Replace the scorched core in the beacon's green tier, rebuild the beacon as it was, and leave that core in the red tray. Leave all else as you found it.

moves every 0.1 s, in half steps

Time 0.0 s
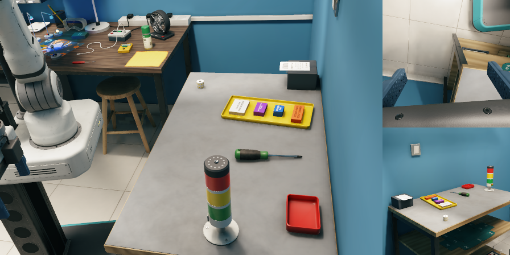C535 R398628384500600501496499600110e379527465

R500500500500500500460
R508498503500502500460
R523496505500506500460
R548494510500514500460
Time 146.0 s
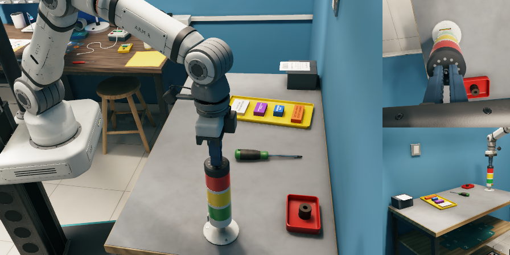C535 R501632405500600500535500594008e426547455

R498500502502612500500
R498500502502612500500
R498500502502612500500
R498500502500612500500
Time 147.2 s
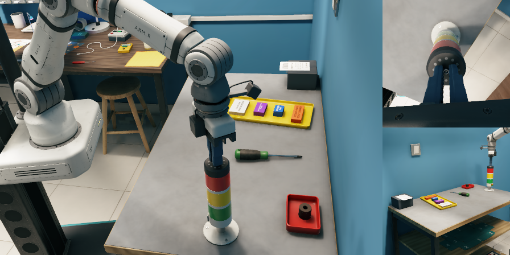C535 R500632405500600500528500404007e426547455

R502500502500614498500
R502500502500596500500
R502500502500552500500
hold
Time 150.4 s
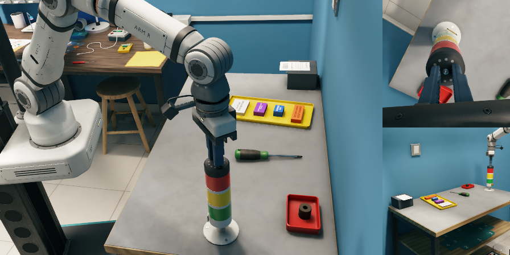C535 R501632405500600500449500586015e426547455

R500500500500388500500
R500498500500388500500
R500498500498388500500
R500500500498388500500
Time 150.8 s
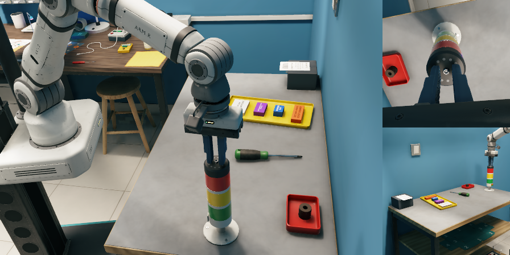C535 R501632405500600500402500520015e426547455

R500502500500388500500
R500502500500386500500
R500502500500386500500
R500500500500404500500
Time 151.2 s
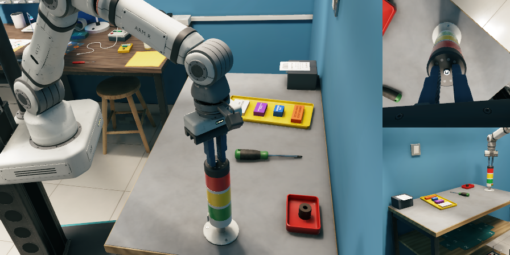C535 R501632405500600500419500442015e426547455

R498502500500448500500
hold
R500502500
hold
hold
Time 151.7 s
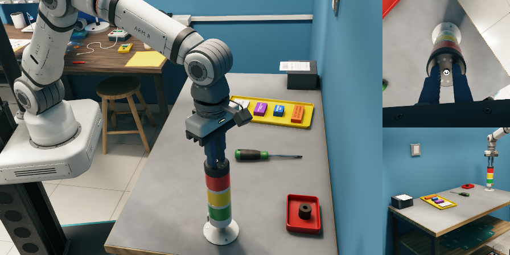C535 R501632405500600500428500431015e426547454

R500502500500500500485
hold
hold
hold
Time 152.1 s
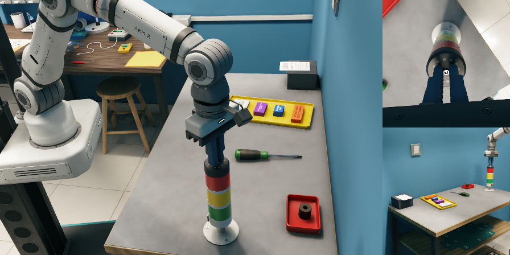C535 R500632405500600500428500431008e426547454

R500502500500504500500
R500502500500538500500
R500502500500582500500
R500502500500606500500
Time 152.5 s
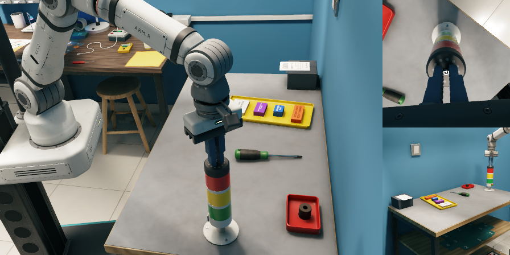C535 R501632405500600500407500464008e426547455

R500502500500614500500
R500502500500614500500
R500502500500614498500
R500502500500614498500
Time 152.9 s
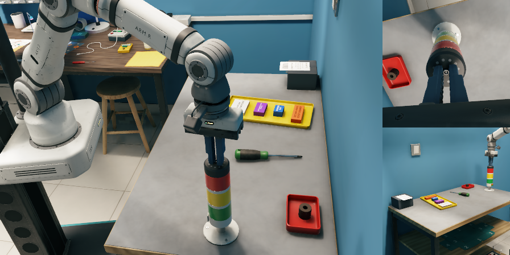C535 R501632405500600500410500545008e426547455

R500502500500614498500
R500502500500614500500
R500502500500614500500
R500502500500614498500
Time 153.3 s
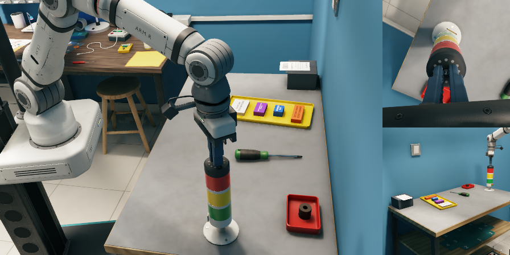C535 R501632405500600500473500596008e426547454

R500502500500614498500
R498502500500614500500
R498502500500614500500
R498502502500614498500
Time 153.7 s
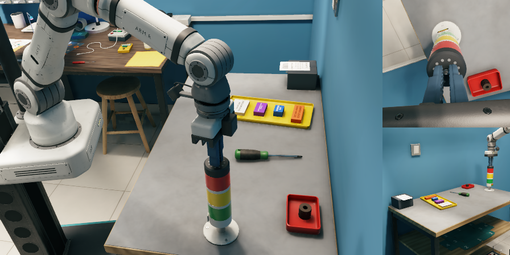C535 R501632405500600500554500584008e426547454

R500504502500614498500
R500504502500612500500
R500504502502612500500
R500504502502614500500
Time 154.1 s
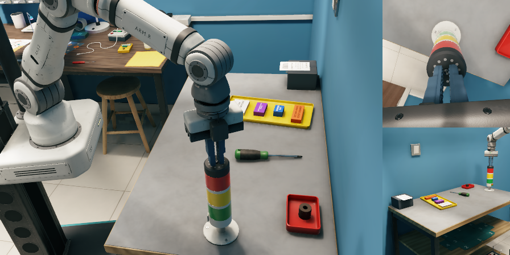C535 R501632405500600500598500517008e426547454

R500504502500614498500
R500504502500614498500
R500504502500614500500
R500504502502614500500
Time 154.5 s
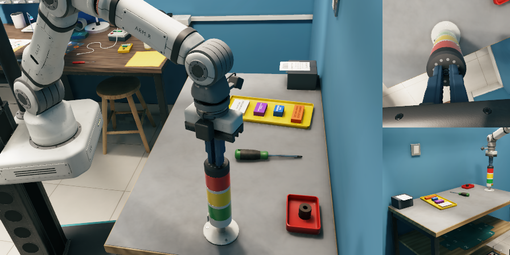C535 R501632405500600500579500438008e426547454

R500504502500614498500
R500504500500614498500
R500504500500612500500
R500504500500612500500
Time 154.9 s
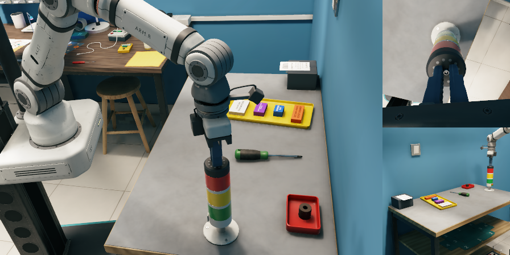C535 R501632405500600500508500400008e426547454

R500504500500612498500
R500504500500578498500
R500504502500532500500
hold
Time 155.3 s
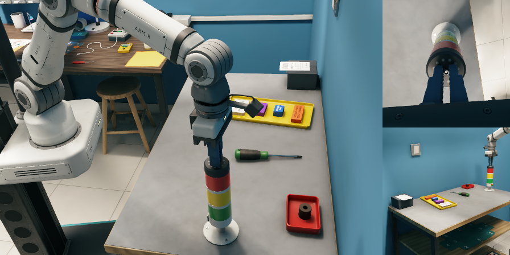C535 R501632405500600500463500407008e426547454

hold
R500500500
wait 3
R500500500500500500532
hold
hold
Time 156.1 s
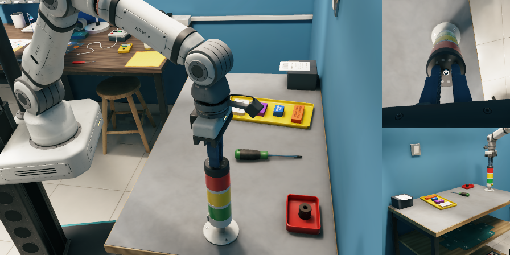C535 R501632405500600500463500407018e426547454

hold
hold
hold
R500496500
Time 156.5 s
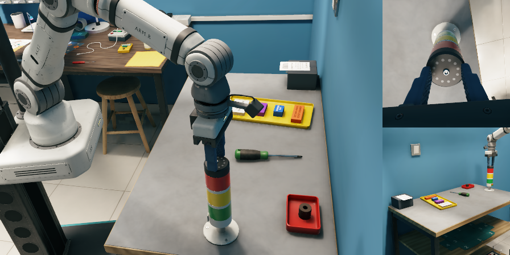C535 R501632405500600500463500407040e426547454

R500486500
R500468502
R498442502
R498428500
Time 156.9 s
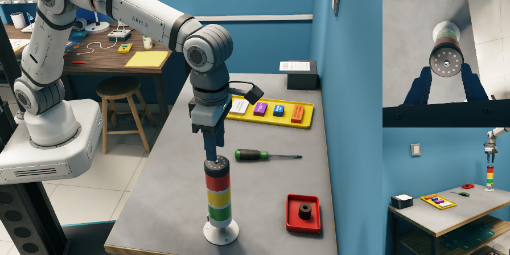C535 R501623405500600500463500407040e425546455

R498438500
R500460500
R500480500
hold
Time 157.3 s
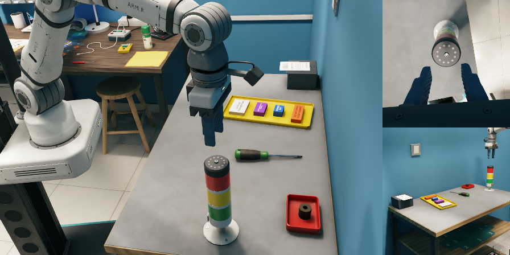C535 R501616405500600500463500407040e424544456

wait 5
R500502498
hold
R500500500
hold
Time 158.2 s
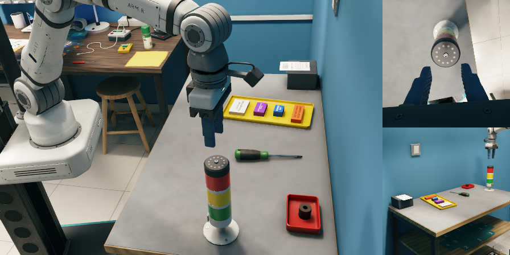C535 R501616405500600500463500407040e424544456

hold
hold
hold
hold
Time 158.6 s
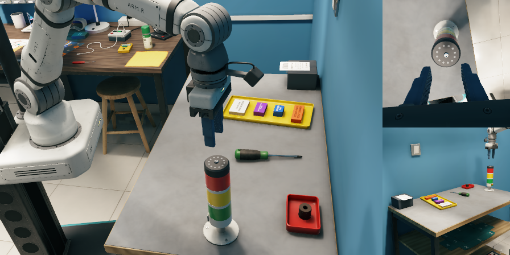C535 R501616405500600500463500407040e424544456

hold
hold
hold
hold
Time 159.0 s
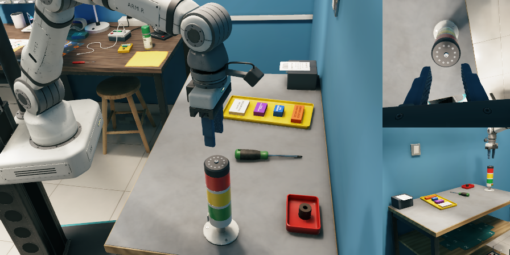C535 R501616405500600500463500407040e424544456

done
